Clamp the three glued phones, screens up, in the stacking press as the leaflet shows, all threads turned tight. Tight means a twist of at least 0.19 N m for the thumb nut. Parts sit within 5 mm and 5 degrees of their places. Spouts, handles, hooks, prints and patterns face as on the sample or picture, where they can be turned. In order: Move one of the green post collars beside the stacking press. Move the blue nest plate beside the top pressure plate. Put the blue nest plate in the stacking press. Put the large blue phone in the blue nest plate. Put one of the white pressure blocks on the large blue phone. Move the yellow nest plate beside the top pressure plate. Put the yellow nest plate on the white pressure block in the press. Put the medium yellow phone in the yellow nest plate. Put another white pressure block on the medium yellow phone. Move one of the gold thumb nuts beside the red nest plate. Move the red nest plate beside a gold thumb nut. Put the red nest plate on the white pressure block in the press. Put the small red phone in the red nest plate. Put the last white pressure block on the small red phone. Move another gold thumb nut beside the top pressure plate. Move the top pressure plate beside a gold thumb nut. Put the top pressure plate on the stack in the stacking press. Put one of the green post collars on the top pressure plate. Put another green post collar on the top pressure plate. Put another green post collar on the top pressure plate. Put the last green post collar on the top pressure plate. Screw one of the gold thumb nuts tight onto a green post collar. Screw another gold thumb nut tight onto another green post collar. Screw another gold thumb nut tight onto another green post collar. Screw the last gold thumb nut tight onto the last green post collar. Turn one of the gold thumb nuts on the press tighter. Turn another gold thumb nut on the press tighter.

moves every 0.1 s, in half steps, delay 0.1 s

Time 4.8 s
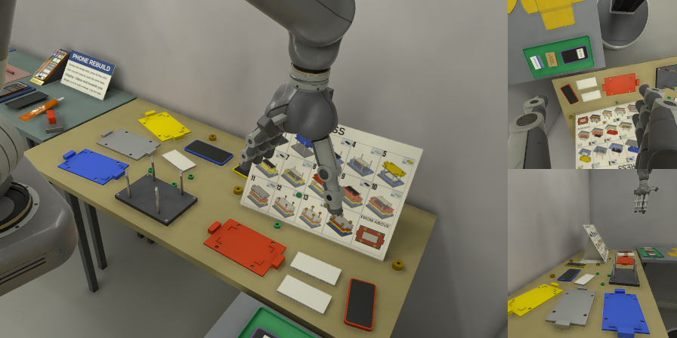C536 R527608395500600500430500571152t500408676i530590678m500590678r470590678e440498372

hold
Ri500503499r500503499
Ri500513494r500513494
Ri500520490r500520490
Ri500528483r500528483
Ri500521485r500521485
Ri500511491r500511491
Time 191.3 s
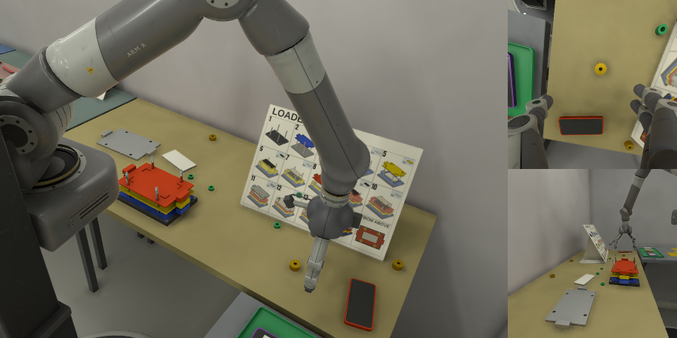C536 R557679411499600501534499594140t500417676i530580679m500580678r470624658e494534405

R590506444501494498500
R588508447501494498500
R571520457501494498500
R552530471500496497500
R529528483500498497500
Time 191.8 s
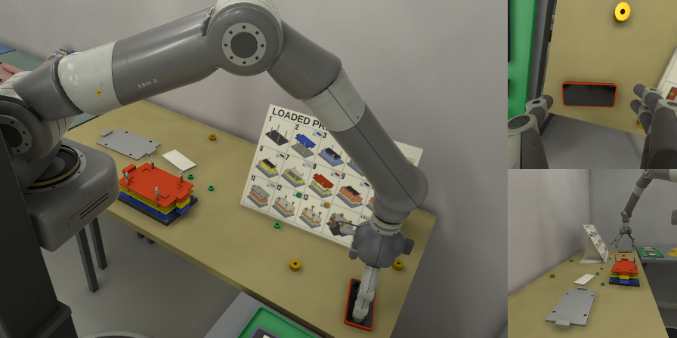C536 R578683398499600502529499596140t500417676i530580679m500580678r470624658e503550397

R512520494
R503510500
R500506500
hold
hold
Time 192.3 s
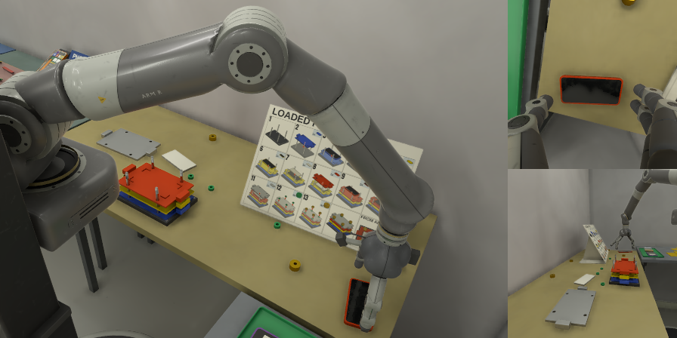C536 R580687398500600502529498596140t500417676i530580679m500580678r470624658e505553396

hold
R498508499
R500520500
R501530498
R501530498
R500524500
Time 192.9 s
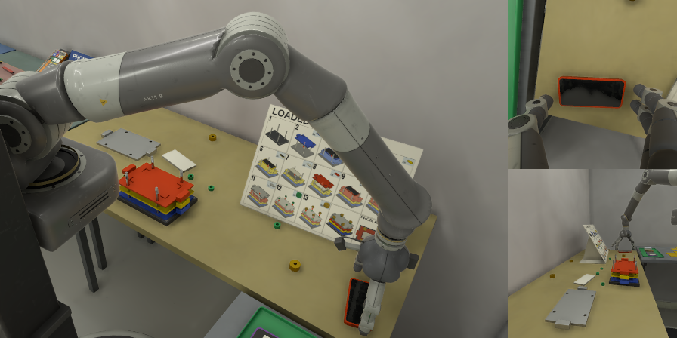C536 R580691397500600502529498596140t500417676i530580679m500580678r470624658e506557396

R500516500
R500510500
hold
hold
hold
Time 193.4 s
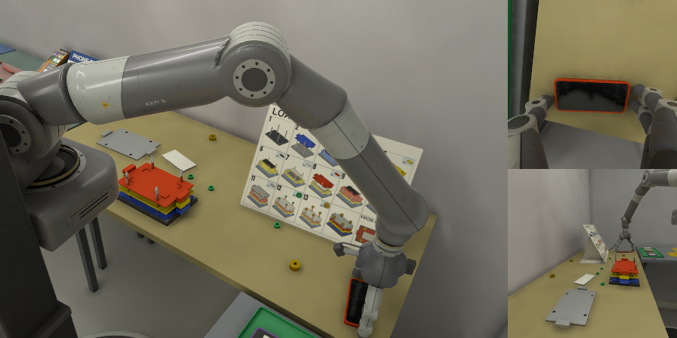C536 R580694397500600501529499596140t500417676i530580678m500580678r470624658e507559397

Rt500506500i500496500m500496500
hold
Ri500496500m500496500
Ri500496500m500496500
Rt500505501i500496500m500495500
R499504502t500501501i500495500
Rt500500501i500495500m500495500
Ri500495500m500501500
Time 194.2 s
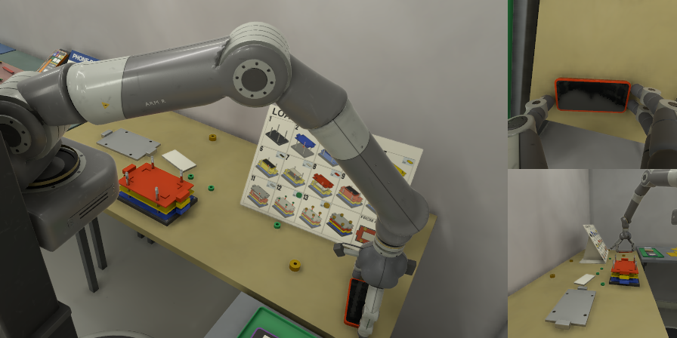C536 R580694397500600501529499596131t500419675i530574678m500574678r470624658e507559396

Ri500495500m500501500
Ri500495500
Ri500494500
Rt500507501i500496501m500496501r500500499
Rt500513502i500493501m500492501r500496503
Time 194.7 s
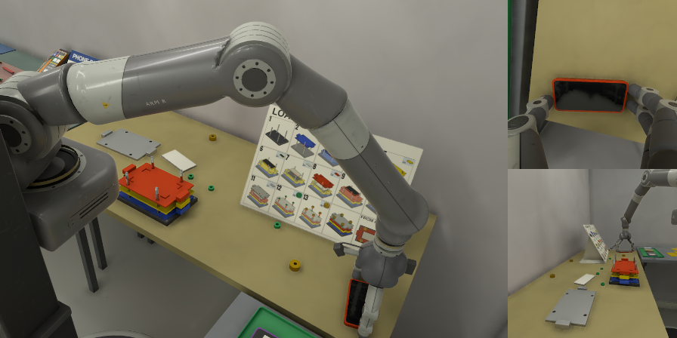C536 R580694397500600501529499596132t500419676i530570678m500574678r470623658e507559396

Rt500517503i500490502m500489502r500493506
Ri500488501r500493506
Rt500517502i500487501m500490501r500494504
Ri500487501r500495504
Rr500495503
Ri500486501r500494504
hold
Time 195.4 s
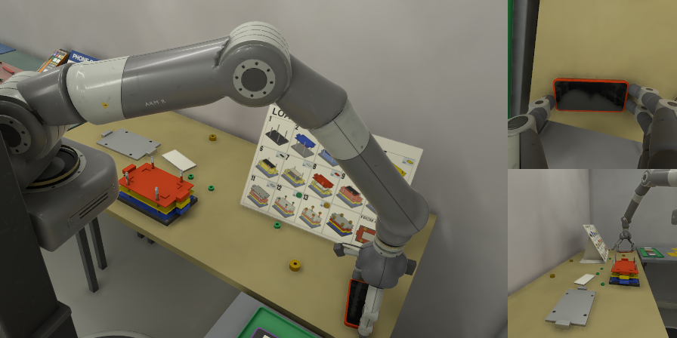C536 R580694397500600501529499596125t500422676i530570678m500570678r470609670e506559396

R499504502r500495503
R499502502
R499498502
R499494502
R500492500r500498501
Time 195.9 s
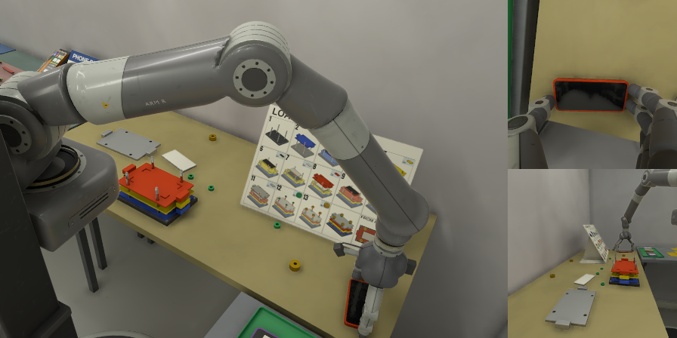C536 R580694397500600502529498596125t500422676i530569678m500570678r470603673e506558396

R498490499
R498492499
hold
R500496500r500498501
hold
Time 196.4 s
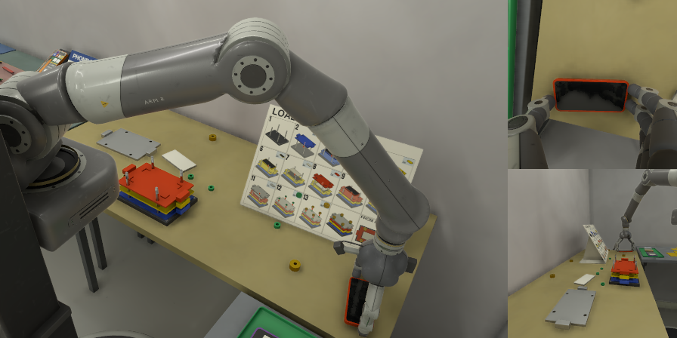C536 R580692397500600502529498596125t500422676i530570678m500571678r470601674e506557396

hold
hold
R499488502
R495476504500498500500
R479466512500494500500
R461460524500490500500
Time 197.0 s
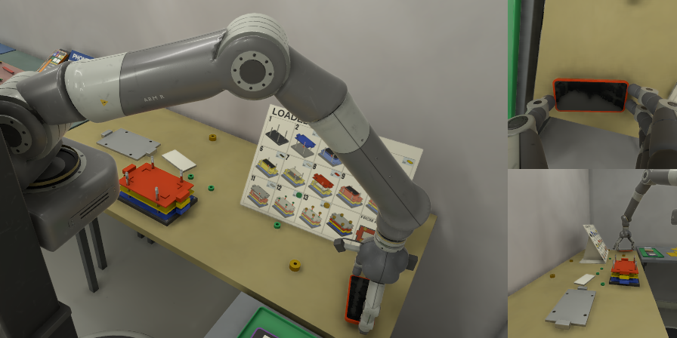C536 R579689398501600502528498596125t500422676i530570678m500570678r470600674e504552396

R442462538500484500500
R426470546499480502500
R419478551499478502500
R417480552500478500500
R416482551500478500500
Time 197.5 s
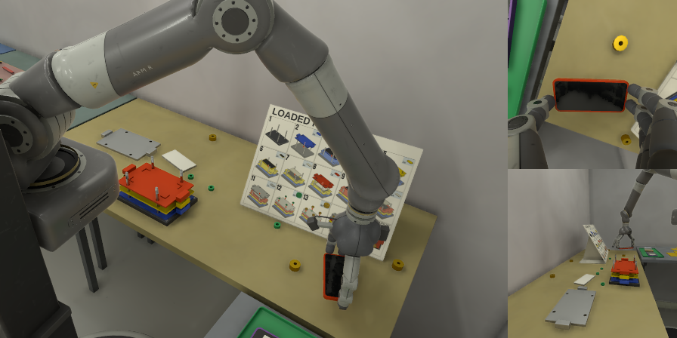C536 R561681409501600501511499599125t500422676i530570678m500570678r470600674e495535401

R417482549500478503500
R419482551500478503500
R417482552499478502500
R416482551499478502500
R417482552500476503500
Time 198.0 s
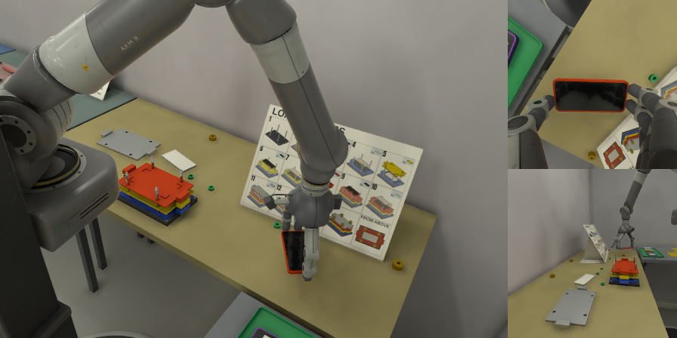C536 R538676423501600501490499599125t500422676i530570678m500570678r470600674e485523408

R419482551500478503500
R419484551500478500500
R416484551500478500500
R416482551500478503500
R419482551500476503500
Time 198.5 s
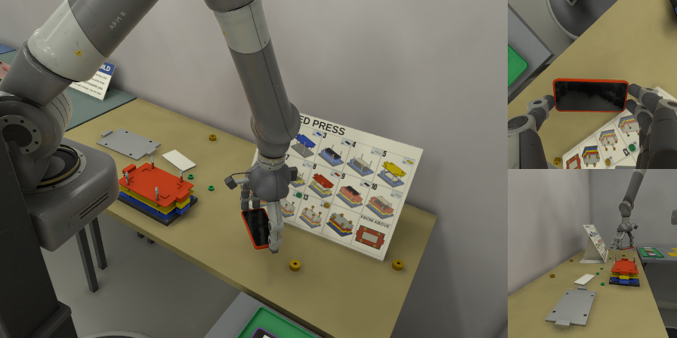C536 R515671438500600501468499595125t500422676i530570678m500570678r470600674e474514415

R419484551499476502500
R419484551499478502500
R419484551500478500500
R419484551502478501500
R417484552500478503500
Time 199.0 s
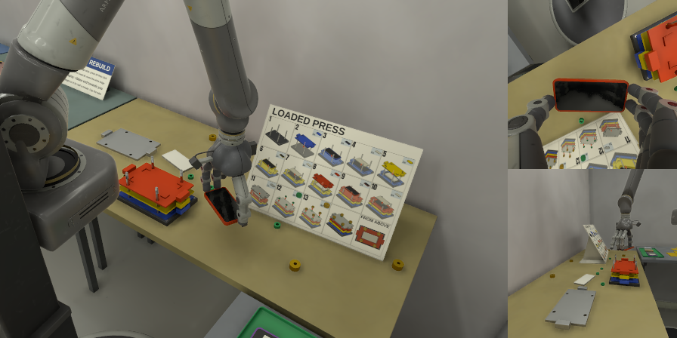C536 R493667452500600501448499585125t500422676i530570678m500570678r470600674e462507423

R417484552499478502500
R417484552500478500500
R417486552502476501500
R417488552500476503500
R417490552500478503500
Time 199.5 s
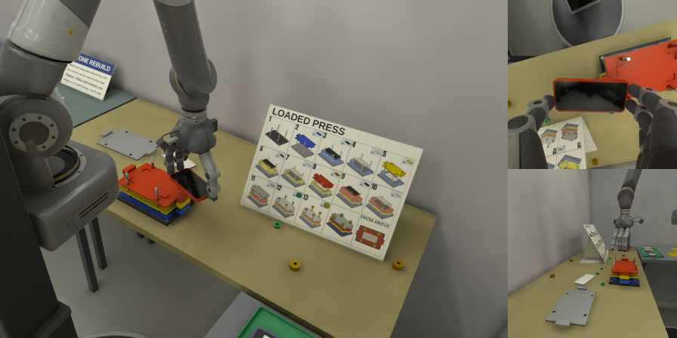C536 R470663466499600501431499572125t500422676i530570678m500570678r470600674e451504430

R419492553502478501500
R422500553500478500500e465502539
R427512549500480500500
R444530539502484501500
R463542525500490503500
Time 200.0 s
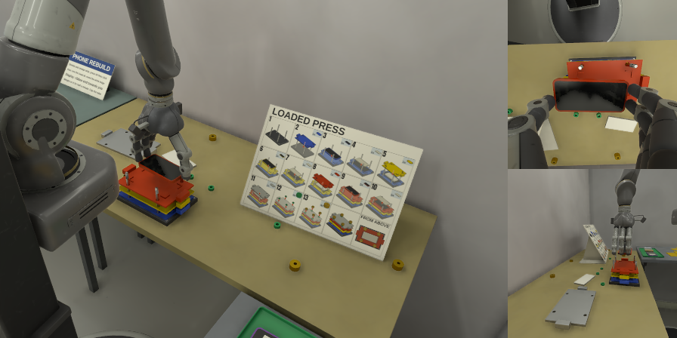C536 R449664480499600501418499557125t500422676i530570678m500571678r470600674e442505441

R482538512500496503500
R495524504502498501500
R498512499
hold
hold
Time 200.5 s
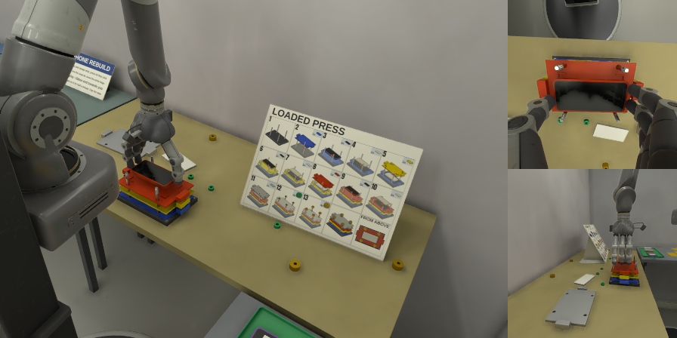C536 R445671483498600501416498554125t500422676i530570678m500570678r470600674e444509448

hold
R500506500
R500512500
R500520500498500499500
R501526498
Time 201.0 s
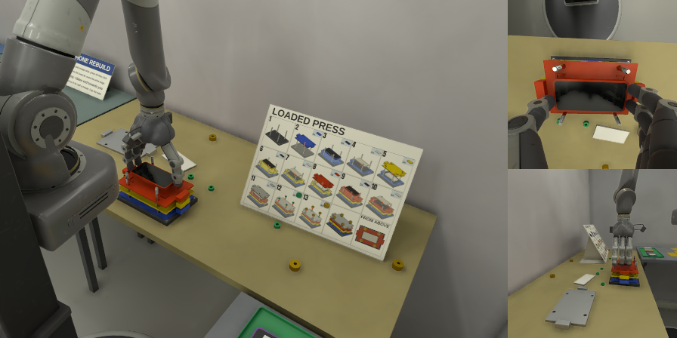C536 R445674483498600501416498554125t500422676i530570678m500570678r470600674e444511451

R500522500
R501514498
R500506500
R498502499
hold
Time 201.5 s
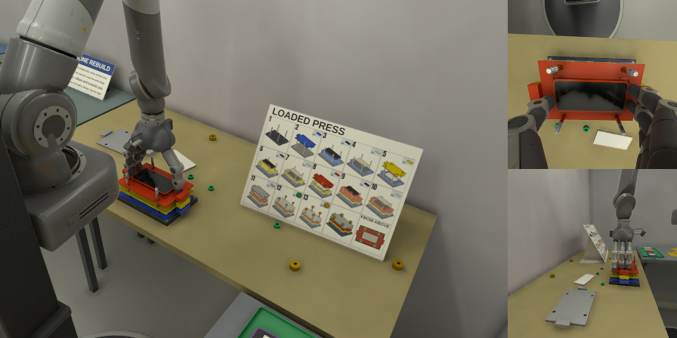C536 R445678483499600500416499554125t500422676i530570678m500570678r470600674e444514455

hold
Rt500513502i500490501m500493501r500499500
Rt500504501i500497500m500498500
Rt500499500i500501500m500501500r500501500
Rt500498500i500502500m500502500r500501500
Rt500497500i500503500m500503500
Rt500497500i500503500m500503500
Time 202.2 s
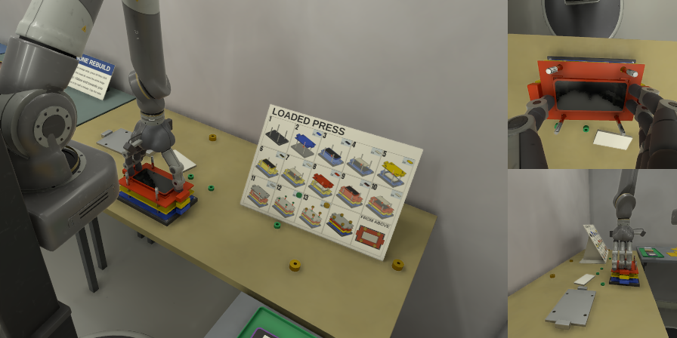C536 R445678482499600500416499554128t500420676i530571678m500572678r470601674e444514455

Rt500498500i500507500m500505500r500509494
Rt500501500m500505500r500516489
Rr500514491
Rr500510493
R501500498
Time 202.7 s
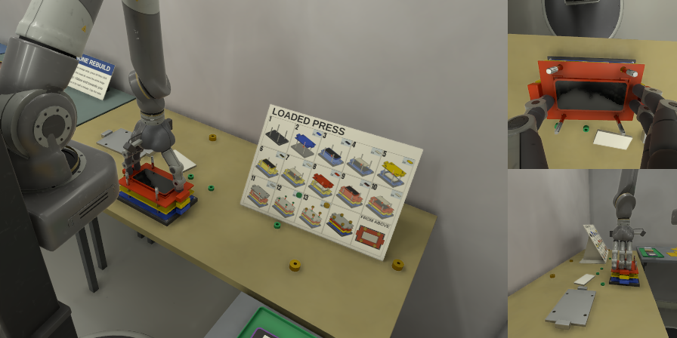C536 R445678482499600500416499554136t500419675i530578678m500579678r470616665e444514454

R501498498
R503496500r500502498
R504494498r500504497
R502494497r500505496
R501490498
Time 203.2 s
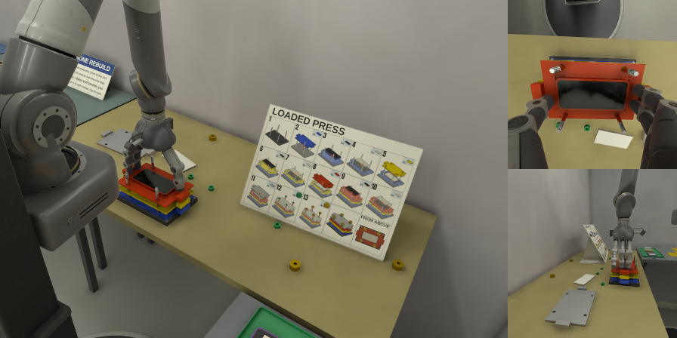C536 R446677482499600500416499554136t500420676i530579678m500579678r470621660e444513453

R500486500
R500488500r500502499
Rr500502498
R502500501499500502500
Rr500501499
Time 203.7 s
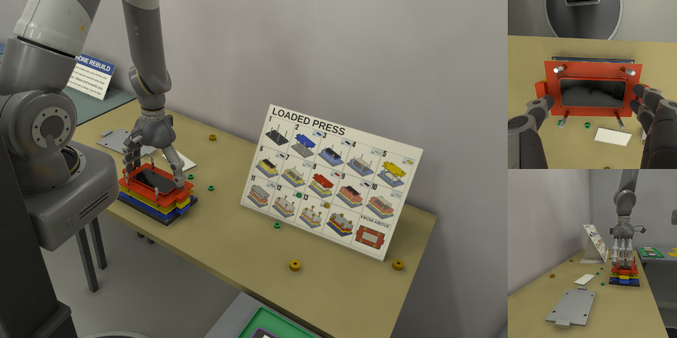C536 R446675482498600500416499554136t500420676i530579678m500579678r470622660e445512451

R500500500r500505496
hold
R500498500t500504500i500495500m500497500r500502498
R500490500m500496500
R500476500m500496500
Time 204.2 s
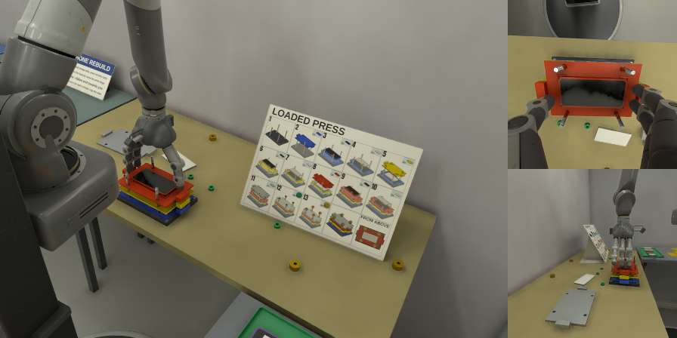C536 R446674482498600500416498554130t500422676i530575678m500576678r470625657e445511450

R500456503t500506502i500495501m500496501r500498502
R502442511t500501500i500499500m500499500r500500499
R506448523500502500500t500505502i500494501m500495501r500498502
R508464535t500499499i500502499m500500499r500501499
R511488551500504500500m500501499
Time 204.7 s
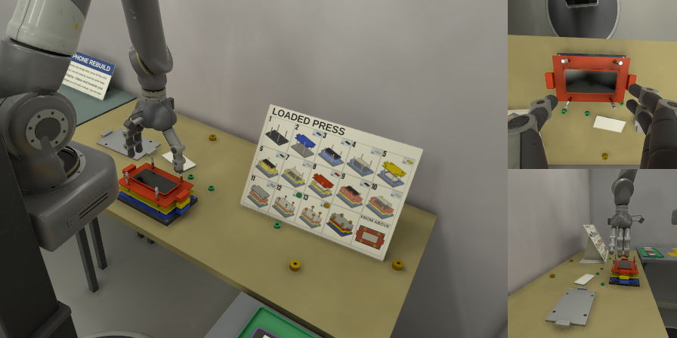C536 R447661487498600500416498554122t500426677i530570678m500572679r470625657e443505440

R514510568500508500500i500503500
R515526586500510500500r500502498
R516534596500512500500
R516542599500512500500
R514546595501512498500
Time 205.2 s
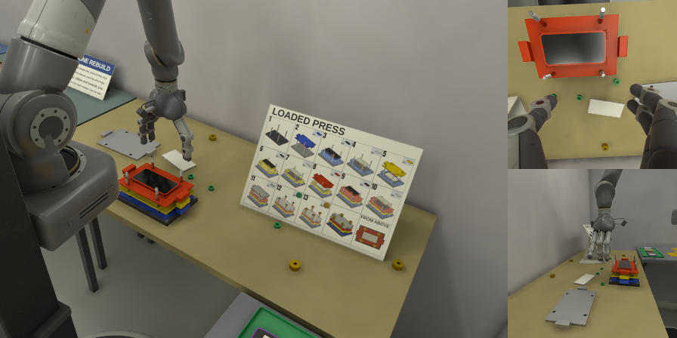C536 R451668510498600500422499562126t500424676i530574678m500574678r470622659e447517456

R514548592503514500500
R511548586503514500500
R510552566503510500500
R508552545503506500500
R504538522
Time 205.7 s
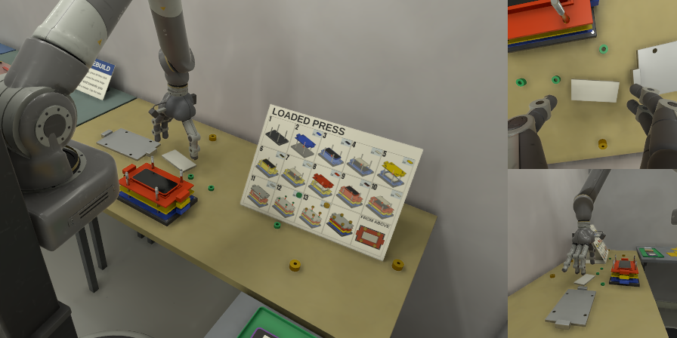C536 R454682530498600500429499570126t500424676i530574678m500574678r470622659e449533472

R501524506
R500512500
R500506500501500498500
R500502500
hold
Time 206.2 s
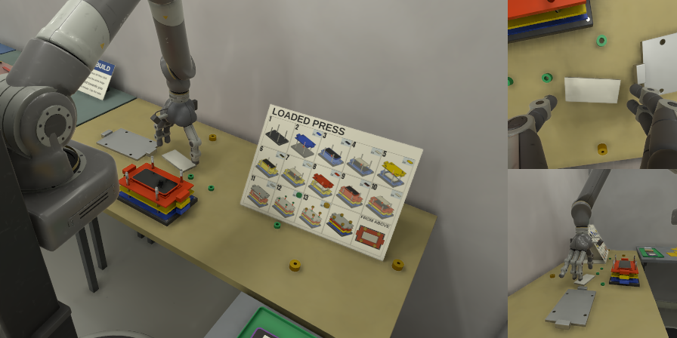C536 R454686531499600501429499570126t500424676i530574678m500574678r470622659e449536474

hold
hold
R500506500
R498514499
R498524499
R498528499
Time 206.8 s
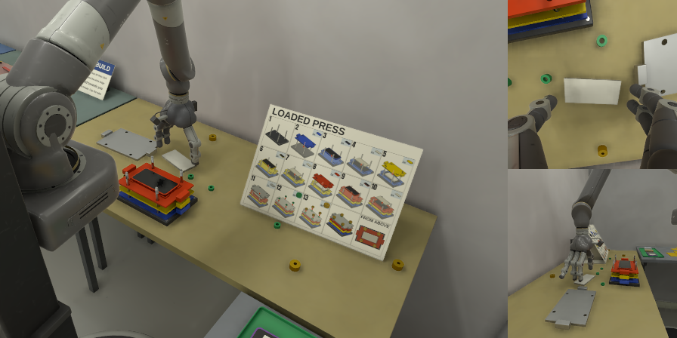C536 R454688531499600501429499570126t500424676i530574678m500574678r470622659e449538475

R500526500
R500520500
R500514500
R500510500
R500506500
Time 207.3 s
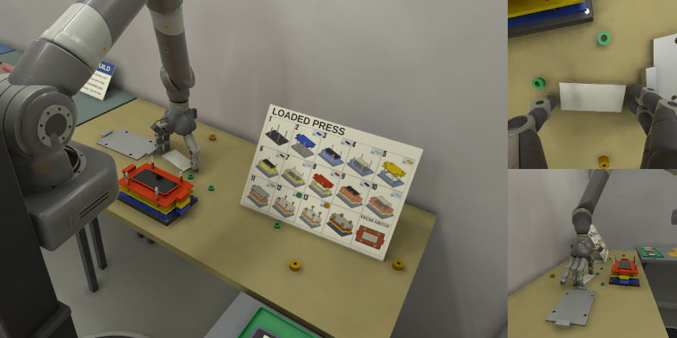C536 R454694531499600501429499571126t500424676i530574678m500574678r470622659e450541477

hold
hold
Rt500506500i500496499m500495500
hold
Ri500495500m500494500
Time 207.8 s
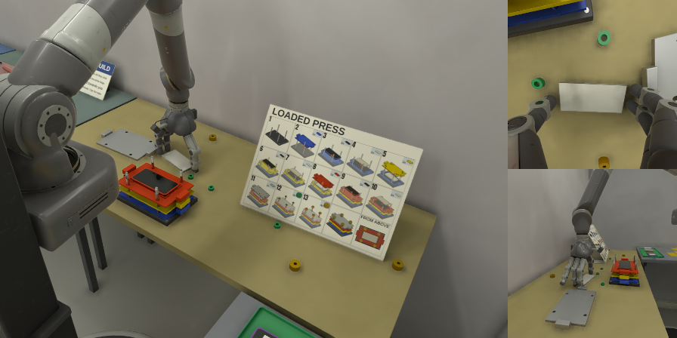C536 R454694531499600501429499571122t500425675i530571678m500571678r470622659e449542478

Ri500494501m500494501
Rt500504501i500494501m500494501
Rt500504501i500494500m500494500
Rt500505501i500495500
Ri500495500m500495500
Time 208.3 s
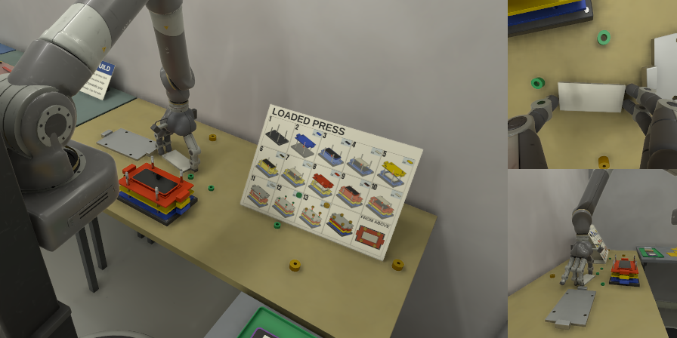C536 R454694531499600501429499571114t500428675i530565678m500565678r470622659e449541477

Rt500501500i500494500m500499500
hold
Rt500504501i500498501m500497501r500502498
Rt500508501i500496501m500495501r500500499
Rr500498501
Rt500508501i500495500m500494500r500499501
Rr500501499
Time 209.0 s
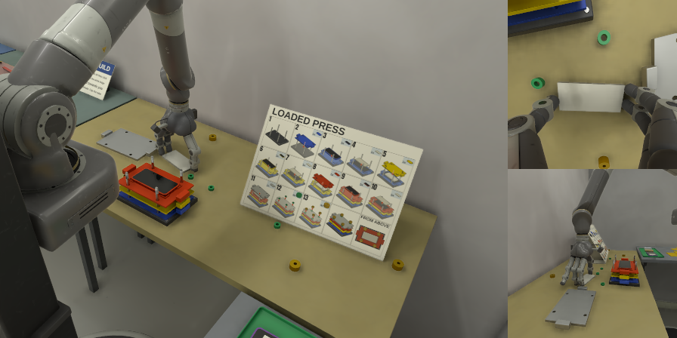C536 R454694531499600501429499571112t500429675i530564678m500564678r470617664e450541477

hold
Rr500500499
Rr500497502
Rr500495504
R500502497
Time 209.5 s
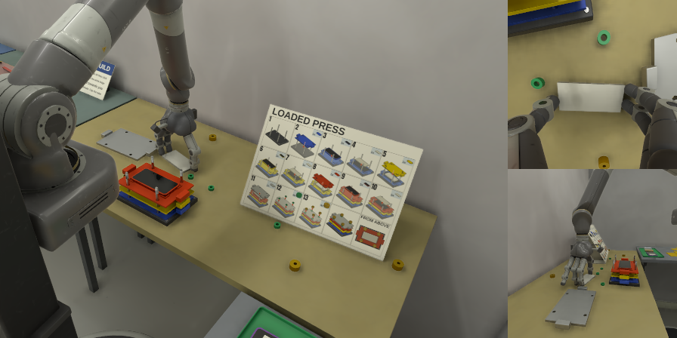C536 R454694531499600501429499571111t500429676i530563678m500564678r470616664e450541477

R500500497
R500496500
R500492500
R500492500
R500492500
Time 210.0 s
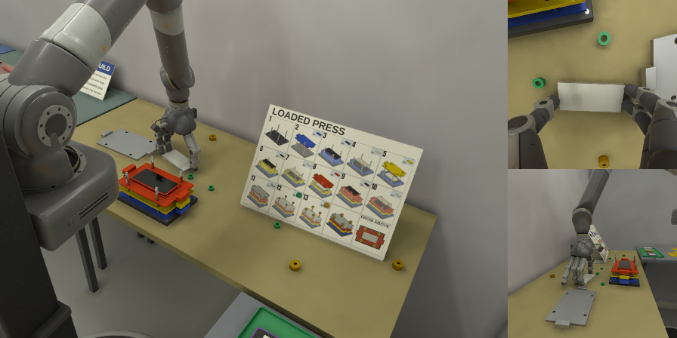C536 R454693531499600501429499570111t500429676i530563678m500563678r470613666e450541477

hold
hold
R500498500
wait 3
R500490500
R500476497
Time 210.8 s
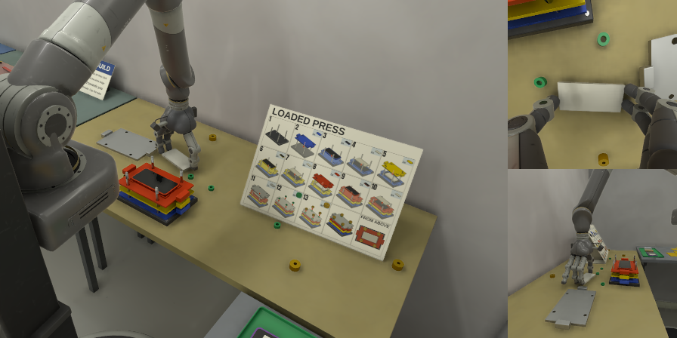C536 R454692531499600501429499570111t500429676i530563678m500563678r470613666e450539476

R499456487
R496442475500498500500
R491434457500494500500
R487434438498492499500
R484436428498490499500
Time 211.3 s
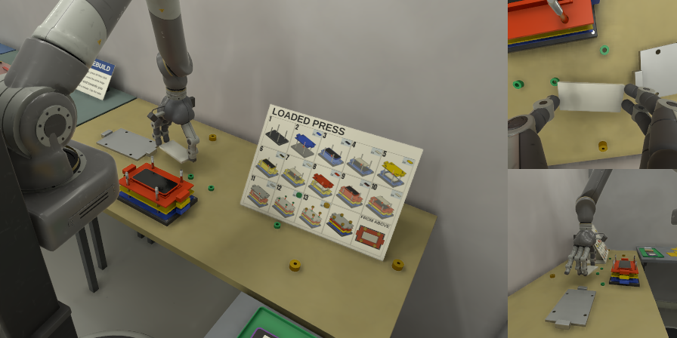C536 R452678524499600502427498568111t500429676i530563678m500563678r470613666e447525466

R484438425499490502500
R484446421499490502500
R485454416497490500500
R484466411497488500500
R482476410498488499500
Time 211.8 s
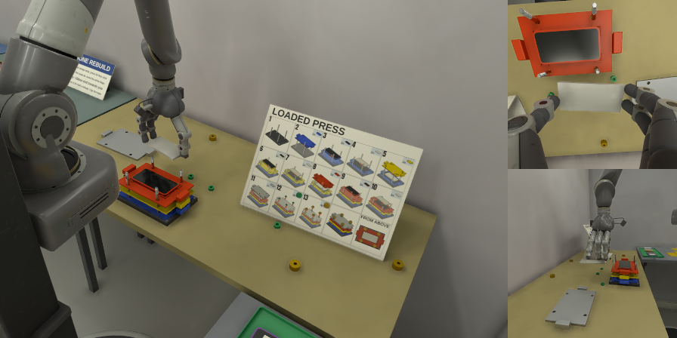C536 R448663502499600502421499561111t500429676i530563678m500563678r470613666e443509447

R488488416498490499500
R490502430497490500500
R494524449
R496540468497496500500
R497538483
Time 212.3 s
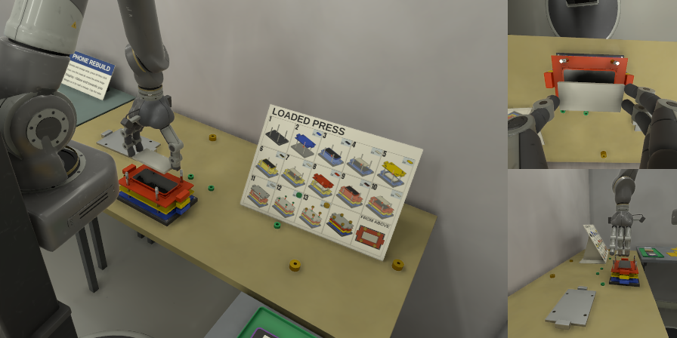C536 R445664483500600501416499554111t500429676i530563678m500563678r470613666e442506443

R498526496
R501512498
R500504500
hold
hold
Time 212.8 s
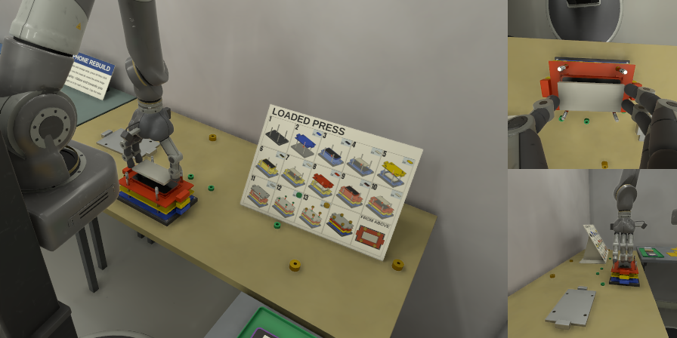C536 R445669482500600500415500553111t500429676i530563678m500563678r470613666e442508446

hold
R500506500
R500514500
R500522500
R500528500501500498500
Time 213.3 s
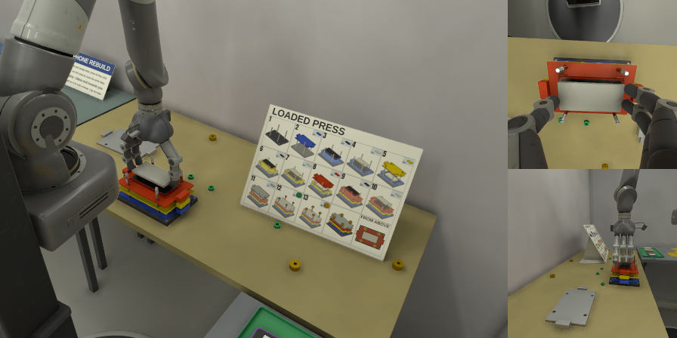C536 R445672482500600500415500553111t500429676i530563678m500563678r470613666e443510449

R500524500
R500514500
R500506500
hold
hold
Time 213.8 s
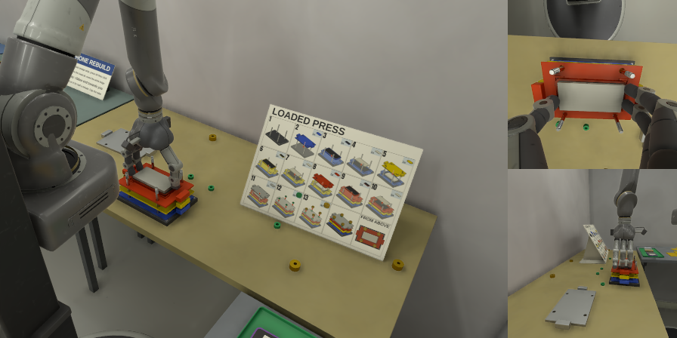C536 R445676482500600501415500553111t500429676i530563678m500564678r470613666e442512453

Rt500503500i500497500m500497500
Rt500501500i500501500m500501500
Rt500499500i500502500m500502500
Rt500497500i500503500m500503500
Rt500496500i500504500m500504500
Rt500494500i500507500m500507500r500503498
Rt500498500r500507494
Rt500501500m500503500r500508493
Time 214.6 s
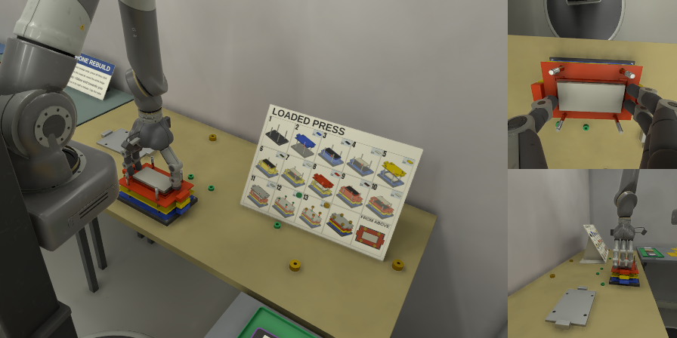C536 R445676482500600500415500553123t500424676i530570678m500570678r470615665e442512453

Ri500501500r500507494
Rr500505496
Rr500503497
R501500498
Rr500501499
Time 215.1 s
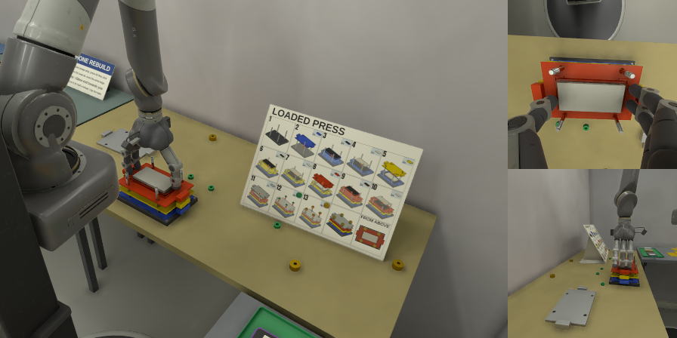C536 R445676482500600500415500553122t500426675i530572678m500572678r470623658e442512453

R503498500
R503496500
R503494500
R501490498
R501486498
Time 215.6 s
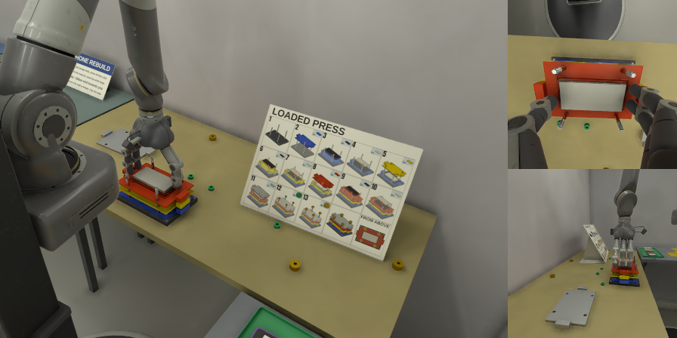C536 R445675482500600500415500553122t500426675i530572678m500572678r470624657e442511452

R501488498
R501494498
R500498500
hold
hold
R500490500
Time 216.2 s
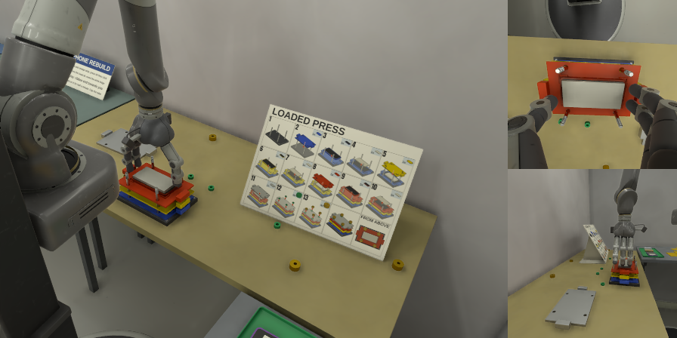C536 R445673481500600500415500553122t500426675i530572678m500572678r470624657e442510450

R500480500
R503464500
R507454500
R514460505
R523476509
